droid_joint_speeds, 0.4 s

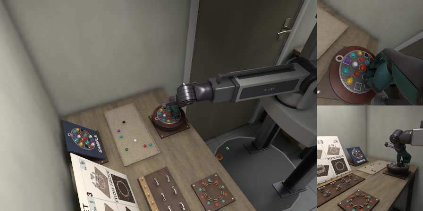R joints 4 89 63 -34 -90 92, 597 -140 59, 1 5 -100, -9 -99 -5, 0, tips 17 37 104, 19 58 103, 7 33 76, -8 29 69, -17 31 61. Torso joints 591. Base. Camera 882 548 828, -21 -69 -69, -96 29 0

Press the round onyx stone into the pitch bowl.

[0.00, 0.00, 0.000, 0.00, 0.00, 0.00, 1.00, 0.000, 0.000, 0.000, 0.000, 0.000, 0.000, 0.000, 0.000, 0.000, 0.000, 0.000, 0.000, 0.000, 0.000, 0.000, 0.001, 0.000, 0.000, 0.000]
